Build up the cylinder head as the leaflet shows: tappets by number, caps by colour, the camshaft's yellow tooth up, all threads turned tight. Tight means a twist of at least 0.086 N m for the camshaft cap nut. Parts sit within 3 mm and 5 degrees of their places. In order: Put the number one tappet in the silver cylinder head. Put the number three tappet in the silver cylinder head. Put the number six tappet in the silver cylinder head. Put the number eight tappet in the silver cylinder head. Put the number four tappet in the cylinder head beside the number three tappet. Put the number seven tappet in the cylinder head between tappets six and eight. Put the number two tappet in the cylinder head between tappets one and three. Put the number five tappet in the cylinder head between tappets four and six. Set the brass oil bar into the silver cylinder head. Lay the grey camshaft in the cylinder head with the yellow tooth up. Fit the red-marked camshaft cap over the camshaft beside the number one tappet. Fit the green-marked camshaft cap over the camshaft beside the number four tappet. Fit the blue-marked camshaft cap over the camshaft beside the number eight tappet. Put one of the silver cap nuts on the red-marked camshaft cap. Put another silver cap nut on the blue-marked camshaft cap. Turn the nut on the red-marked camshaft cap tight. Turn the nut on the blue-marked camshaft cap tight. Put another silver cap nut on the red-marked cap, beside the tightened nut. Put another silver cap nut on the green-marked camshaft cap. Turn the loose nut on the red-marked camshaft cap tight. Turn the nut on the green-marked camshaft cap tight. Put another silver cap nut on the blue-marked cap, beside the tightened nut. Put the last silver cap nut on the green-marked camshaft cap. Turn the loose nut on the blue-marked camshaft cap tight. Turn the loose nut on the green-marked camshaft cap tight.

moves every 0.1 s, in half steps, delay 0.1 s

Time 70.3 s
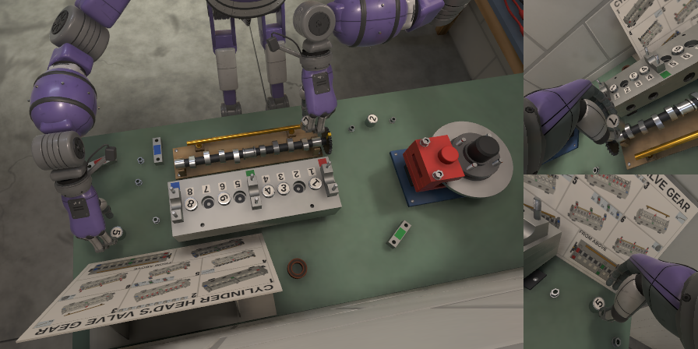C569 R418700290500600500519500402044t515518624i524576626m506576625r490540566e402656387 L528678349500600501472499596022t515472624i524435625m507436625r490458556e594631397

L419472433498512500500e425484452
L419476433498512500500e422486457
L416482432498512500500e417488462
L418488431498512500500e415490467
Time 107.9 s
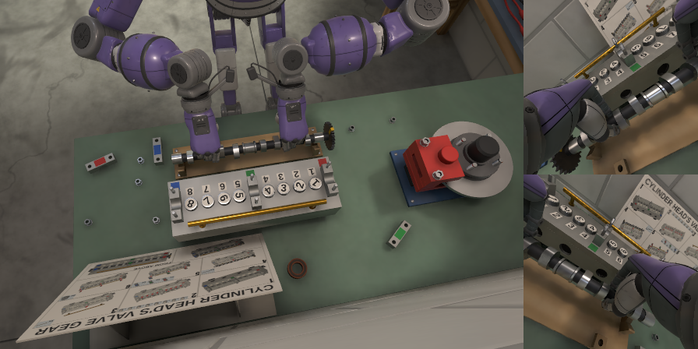C569 R474696336500600500519500402005t516532624i516560625m507545563r490543555e405670396 L518697345500600500481500598006t515468624i515440626m506455562r490457556e585643394

R506408452 L506400452e495444485
R508418439 L506414440e488452484
R509432427 L507426425e482458481
R511444416 L509440416e476466483
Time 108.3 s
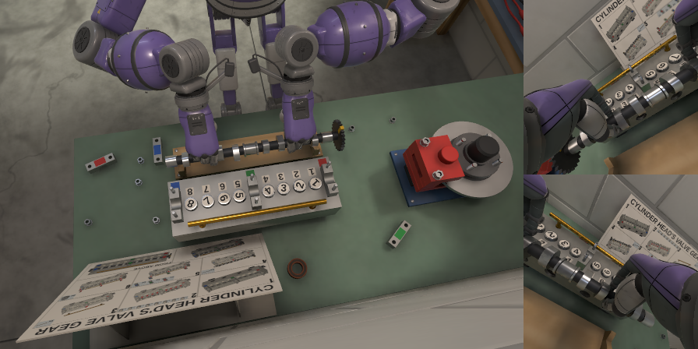C569 R476679326500600500519501402005t516532624i516560625m507545562r490543555e411664385 L519679335500600501481499598006t515468624i516440626m506455562r490457556e585633391

R512472412 L512468410e470482482
R512496412 L510496412e466496483
R510536439 L508532439e473514487
R505550466 L504548469e482524493
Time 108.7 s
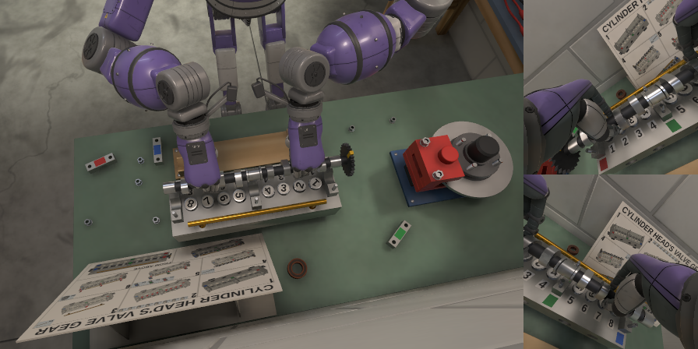C569 R478676308500600501519501402005t516533624i516560625m507545562r490543555e420658376 L522676316500600501481499598006t515468624i515440626m506455562r490457556e579629387

R501542494 L501536494e494520499
L498510502e498506500
Le500498500
hold
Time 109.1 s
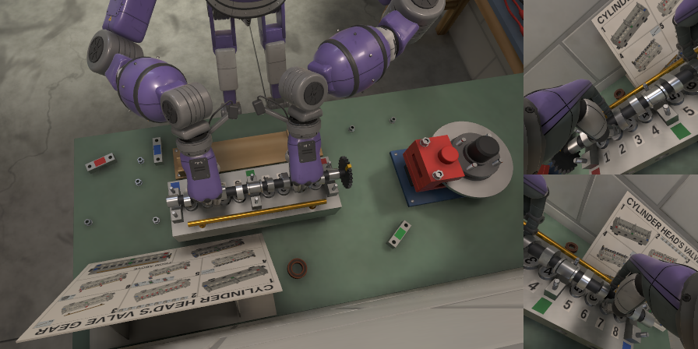C569 R478683305500600500519500402005t516532624i516560625m507545562r490543555e421661377 L522682314500600500481500598006t515468624i515440626m506455562r490457556e576632387

hold
R500500502498500498500 L498496502498500498500
R501504504496500499500 L498500502496500499500
R499508504496500499500 L498504502496500499500
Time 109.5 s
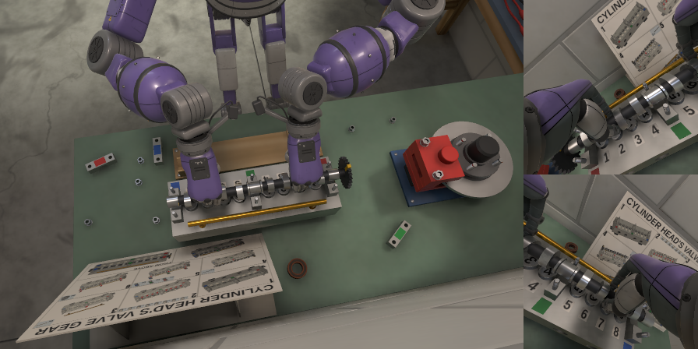C569 R478684305500600500519500402005t516532624i516560625m507545562r490543555e421661377 L522683314500600499481501598006t515468624i515440626m506455562r490457556e577633387

R500506502496498499500 L498504500496500499500
R500506502 L498504502
R500508502 L498504502
R501508504 L498504502
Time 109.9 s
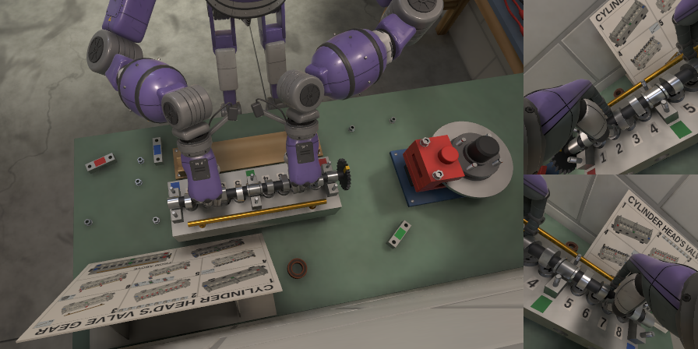C569 R478686305501600497520497402005t516532624i516560625m507545562r490543555e420663379 L522686314501600497481503598006t515468624i516440626m506455562r490457556e577634387

R500508502 L498504502
L498502502
R500498502
hold
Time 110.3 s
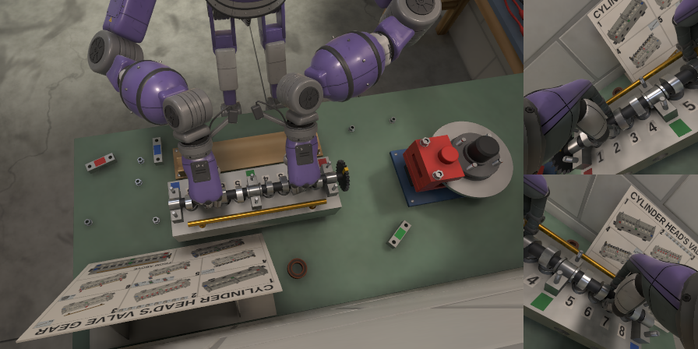C569 R478688305500600498520497402005t516532624i516560625m507545562r490543555e420664379 L522688314501600497481503598006t515468624i515440626m506455562r490457556e576636387

hold
L500492502
R505494503 L503492504
R507498505t503523491i504475489 L507500503t504475490i505526489
R507498505t501508498i501491498 Lt501491497i501509497
Rt500499500i500501500 Lt500501500i500499500
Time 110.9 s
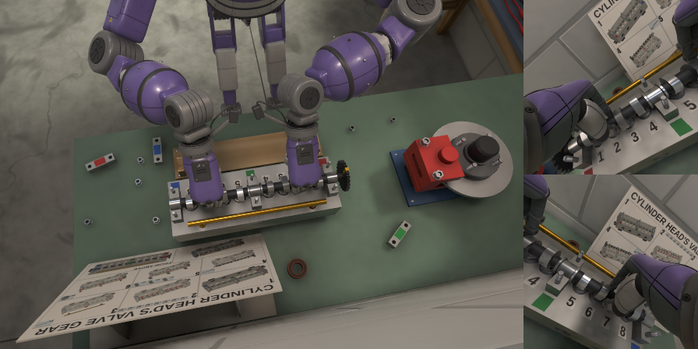C569 R478688305500600497520497402005t516532624i516560625m507545562r490543555e420664380 L522688314501600497481503598006t515468624i516440626m506455562r490457556e577636387

R505498503500500500500t501499500 Lt500501500i500499500
Rt501498499i501501499 L503498504t500501500i500499500
Rt501498500i501501500 Lt500502500i500498500
R498500500t500495500i500504500m500500502r500499502 Lt500505500i500495499m500500502r500501502
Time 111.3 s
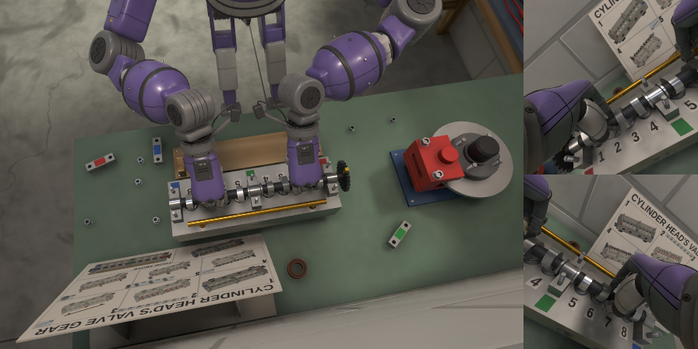C569 R479688306501600497520497402009t515530624i516563626m507545562r490543555e421664379 L522688314501600497481503598010t515471624i515437626m506455562r490457556e577636387

Rt500494501i499507500m500499506r500499505 Lt500507500i500492499r500501505
Rm500498507r500497506 Lt500504500i500494499m500501507r500501505
Ri499503500m499499507r500498506 Lm500500506r500501506
R500498500m499500506r500499505 L500498500m500500506r500501505
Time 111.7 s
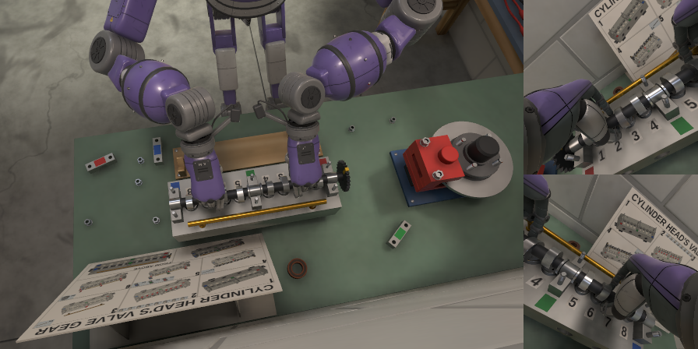C569 R479688306501600497520497402017t516524624i516570626m507543568r490541560e421664379 L523688314501600497481503598019t515477624i515430625m506456565r490458560e577636388

R498488500m500500502r500500504 L498488498i500501500m500501505r500501504
R496476499m500500502 L496474499e499480496
R494464499m500501502 L496462499m500500502r500500501
R496456499502500502500r500500501 L496456499502500502500m500500501
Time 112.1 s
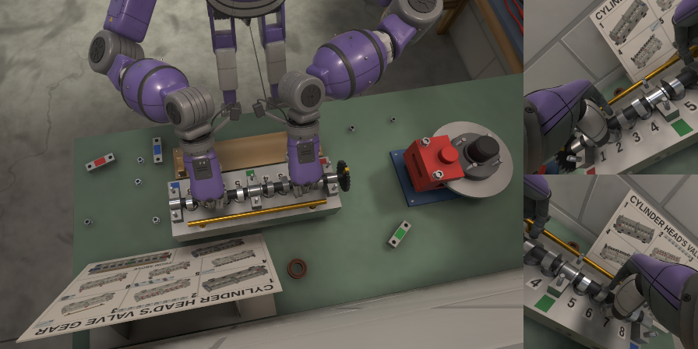C569 R479686306501600497520497402018t516523624i515571626m506543572r490540565e420663379 L522686314501600497481503598019t515477624i515430625m506457573r490460565e577634387

R498454498504500501500 L498454498504500501500
R500456498504500501500 L500456498504500501500m500500501
R500472500 L500470500
R500488500502500500500
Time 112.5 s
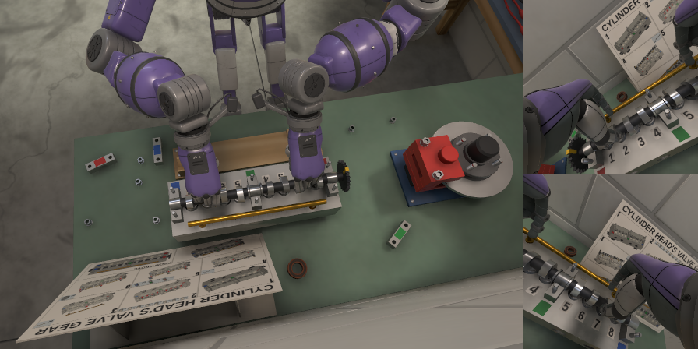C569 R478677306500600499520499402019t516523624i515571626m506544574r490540566e421659376 L522677314500600499481501598018t515477624i515430625m506457574r490460566e577630386

hold
hold
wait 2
R500502500 L500500498
L500502498
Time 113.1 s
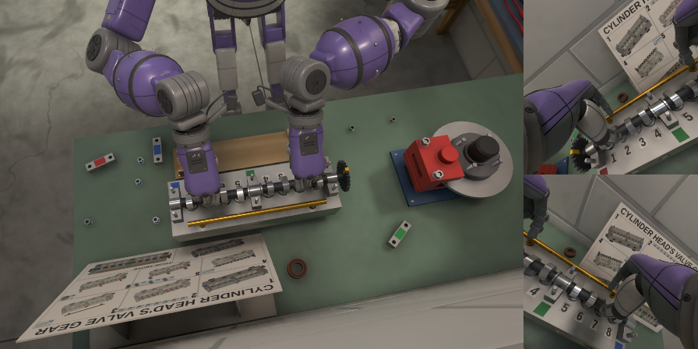C569 R478676306500600500520500402019t516523624i515571626m506544574r490540566e422658375 L522675314500600500481500598019t515477624i515430625m506457574r490460566e577629386

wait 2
R500500500
hold
R487498505500506500500t500495500i500505500
R462494514500518500500t500489500i500510500e471496510
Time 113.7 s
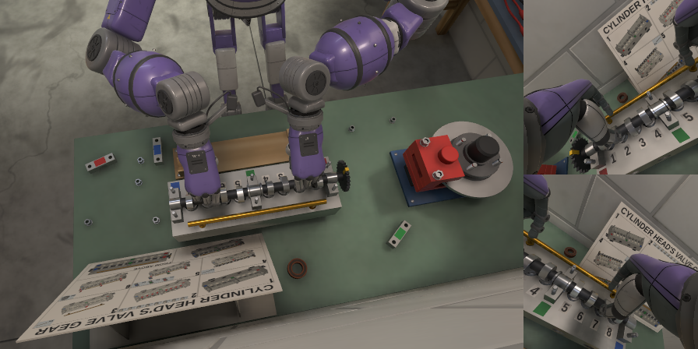C569 R478676306500600500520500402019t516523624i515571626m506544574r490540566e422658375 L522676314500600500481500598019t515477624i515430625m506457574r490460566e577629386

R437494523500530500500t500485500i500515500
R423504530500536500500t500483500i500517500
R419512531500538500500t500482500i500517500
R419518531500536500500
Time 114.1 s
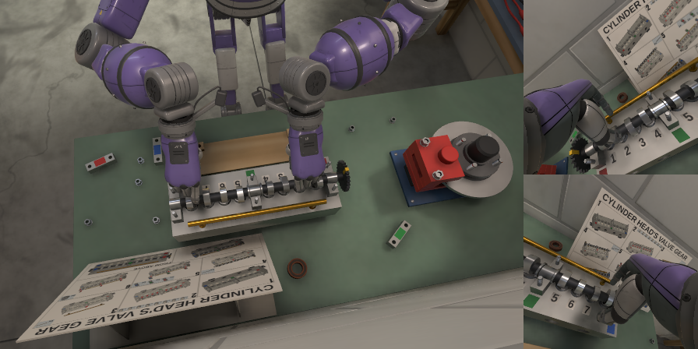C569 R467675310500600500502500400042t515508625i515587626m506544574r490540566e414659379 L522676314500600500481500598019t515477624i515430625m506457574r490460566e577629386

R419520531502536502500i500505499
R419522531502538502500
R419524531500538500500
R419526531500538500500i500501500
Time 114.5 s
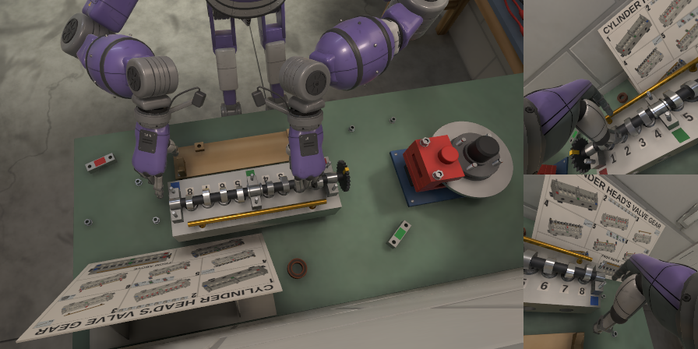C569 R450679316500600500475500403060t515496625i515597625m506544574r490540566e405660387 L522676314500600500481500598019t515477624i515430625m506457574r490460566e577629386

R419526531500538500500
R421526531500538502500e460490541
R419528531502538502500
R419530531502536500500
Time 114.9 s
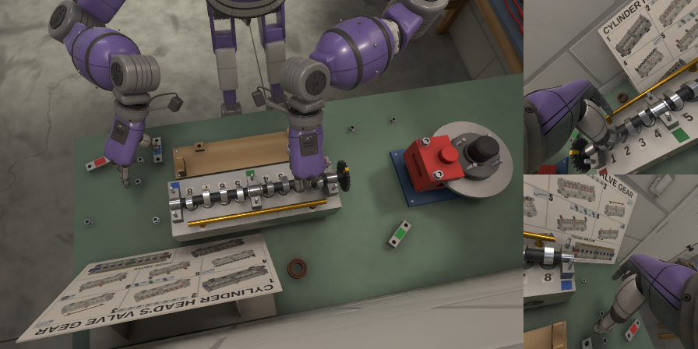C569 R434685323500600499450500413061t515496625i515598625m506544574r490540566e396660397 L522675314500600500481500598019t515477624i515430625m506457574r490460566e577629386

R423530530500536500500
R423530530500538502500
R423532530500538502500
R422536528500536500500
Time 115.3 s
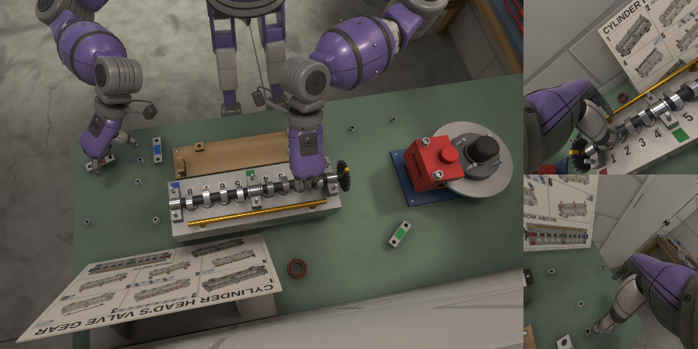C569 R417691329500600500429500430060t515496625i515598625m506544574r490540566e389657406 L522676314500600500481500598019t515477624i515430625m506457574r490460566e577629386

R428540527500536500500
R432546526500536500500
R453538520500528502500
R475520509e495496507
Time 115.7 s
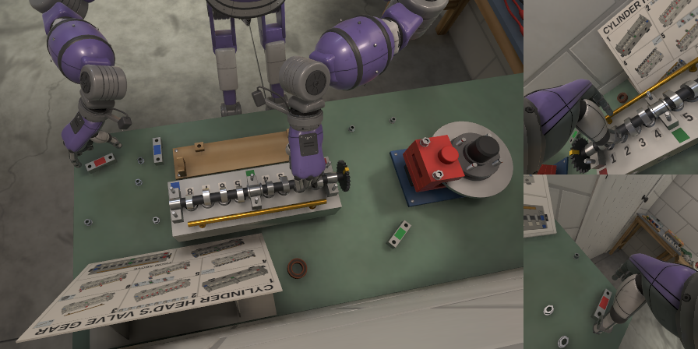C569 R402699335501600500413500450060t515496625i515598625m506544574r490540566e385656413 L522676314500600500481500598019t515477624i515430625m506457574r490460566e577629386

R494504501
hold
hold
hold
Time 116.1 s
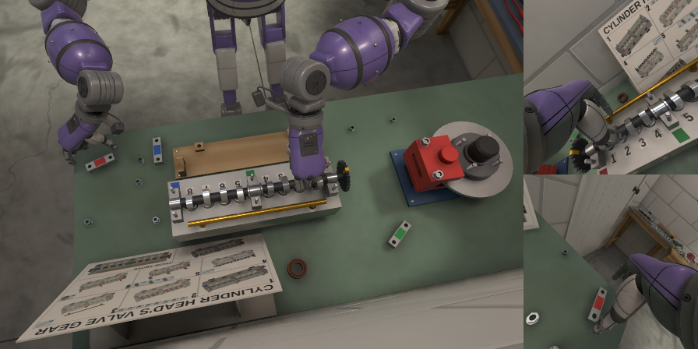C569 R399702336500600500410500456060t515496625i515598625m506544574r490540566e384656413 L522676314500600500481500598019t515477624i515430625m506457574r490460566e577629386

R500528500500498500500
R500552498500494500500
R498558498502492500500
R498544498500494500500
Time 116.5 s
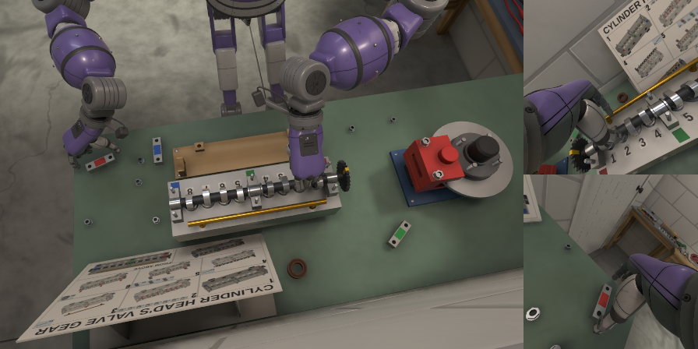C569 R399708336500600500412500453060t515496625i515598625m506544574r490540566e385658414 L522676314500600500481500598019t515477624i515430625m506457574r490460566e577629386

R500532500
R500518500
hold
hold
